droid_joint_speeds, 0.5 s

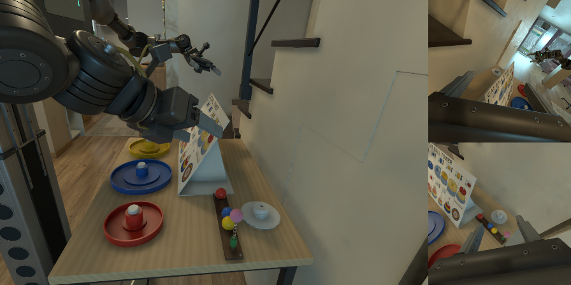R joints -8 57 0 125 -42 -17 -143, 471 -331 306, 69 48 -54, 71 -59 38, 70. L joints 31 55 -23 83 -60 37 -132, 553 331 362, 33 -92 -23, -89 -38 24, 110. Torso joints 902. Camera 439 -721 459, 14 91 -40, 99 -13 6

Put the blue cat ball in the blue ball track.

[0.91, -0.40, -0.74, -0.73, -0.73, -0.19, 0.01, 0.51, 0.00, 0.00, 0.00, 0.00, 0.00, 0.00, 0.00, 0.00, -0.002]
